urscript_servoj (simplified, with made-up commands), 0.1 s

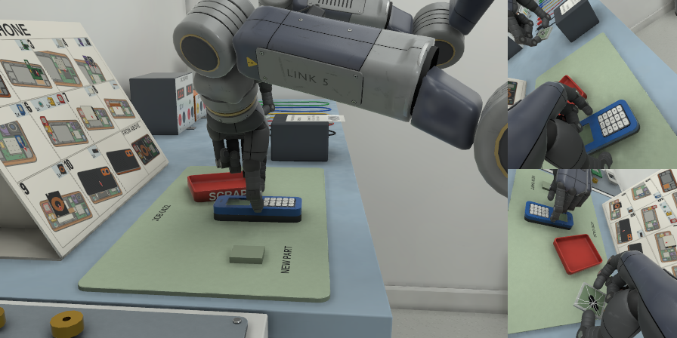R joints 55 49 -59 73 75 -86 -58, 507 -263 94, -8 4 -100, 45 89 0, 19, tips 16 23 107, 17 69 108, 6 45 63, -10 43 56, -22 42 51. L joints -23 27 8 76 32 -90 -62, 456 -28 39, -8 -1 -100, -13 99 0, 37, tips 16 -11 122, 15 -84 123, 6 -43 73, -10 -40 64, -22 -39 58. Torso joints 677. Base. Camera 334 584 243, 20 -94 -26, -98 -20 -2
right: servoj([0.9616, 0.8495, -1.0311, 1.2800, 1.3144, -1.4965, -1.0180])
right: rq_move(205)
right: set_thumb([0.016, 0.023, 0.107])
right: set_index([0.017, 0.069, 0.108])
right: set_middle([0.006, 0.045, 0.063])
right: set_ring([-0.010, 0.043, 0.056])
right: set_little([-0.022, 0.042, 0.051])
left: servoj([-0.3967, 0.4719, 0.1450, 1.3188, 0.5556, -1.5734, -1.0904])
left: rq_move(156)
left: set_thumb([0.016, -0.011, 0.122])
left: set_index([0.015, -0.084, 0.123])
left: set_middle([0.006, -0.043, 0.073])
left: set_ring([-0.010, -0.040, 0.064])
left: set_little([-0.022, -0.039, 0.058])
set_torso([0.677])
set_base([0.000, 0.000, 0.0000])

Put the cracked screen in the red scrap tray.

right: servoj([0.8933, 0.8208, -1.0748, 1.2664, 1.2891, -1.4120, -0.9930])
right: rq_move(246)
right: set_thumb([0.016, 0.028, 0.105])
right: set_index([0.018, 0.062, 0.105])
right: set_little([-0.021, 0.042, 0.051])
left: servoj([-0.3883, 0.3796, 0.1680, 1.5104, 0.5250, -1.5973, -0.9779])
left: rq_move(122)
left: set_thumb([0.016, -0.003, 0.125])
left: set_index([0.015, -0.091, 0.126])
left: set_middle([0.006, -0.044, 0.074])
left: set_ring([-0.010, -0.040, 0.066])
left: set_little([-0.021, -0.039, 0.060])
set_base([0.000, 0.000, -0.0001])
